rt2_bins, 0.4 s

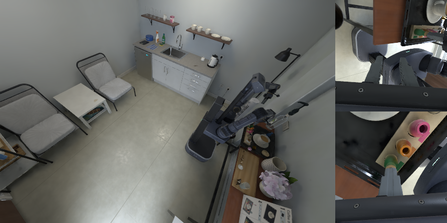R 334 125 1102, 0 0 -100, -76 -65 0, 0. L 320 417 1215, 0 -57 -82, 0 -82 57, 31. Base. Camera -259 -1094 2167, -27 55 -79, 83 54 9

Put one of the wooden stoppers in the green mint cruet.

0 129 128 141 128 128 128 255 129 128 128 128 128 128 184 128 128 128
